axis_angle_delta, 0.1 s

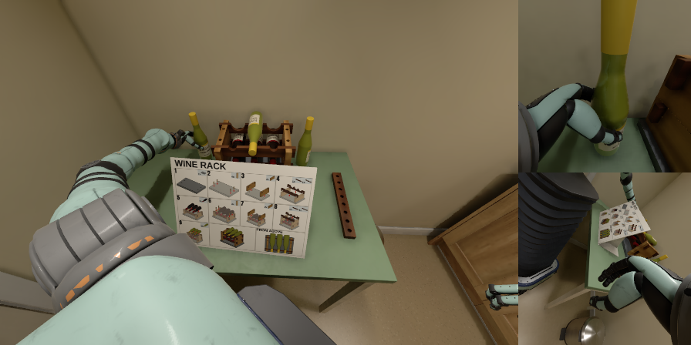R 418 -255 191, 0 0 -100, -12 99 0, 28, tips 13 19 104, 19 60 105, 5 59 106. L 400 715 102, 61 -40 -69, -55 -83 0, 51, tips 11 -8 105, 20 -72 105, 5 -73 105. Base. Head 42 46. Camera 66 57 639, 50 46 -73, 67 -75 -2

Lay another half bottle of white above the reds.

right position: -0.1 -0.1 0.0; rotation: 0.77 -0.63 -0.06 0.1; gripper: 2.8; thumb: 0.0 0.0 0.0; index: 0.0 0.0 0.0; middle: -0.1 0.1 0.0
left position: 0.3 -0.4 3.8; rotation: 0.85 0.07 -0.53 6.6; gripper: 3.7; thumb: 0.4 -3.1 -0.7; index: -0.1 1.6 -0.2; middle: 0.0 1.7 -0.4
base: 0.0 0.0 0.0
head: -0.1 0.0
